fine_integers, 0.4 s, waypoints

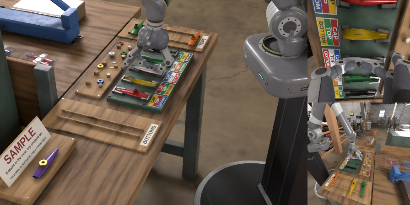R 450 -223 26, 5 -4 -100, 83 -55 6, 13, tips 0 -21 158, 30 95 176, 0 16 160, -30 105 172. Base. Camera 790 1213 976, -19 -78 -60, -97 23 1
44957,-22347,2638,27168,14562,404,1350,0,-2052,15796,3034,9515,17638,0,1628,16033,-3034,10480,17235,0,0,0

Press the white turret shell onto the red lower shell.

44905,-22372,1460,27105,14533,323,0,0,-1470,15487,3034,9566,17575,0,873,15657,-3034,10852,16981,1,0,-3
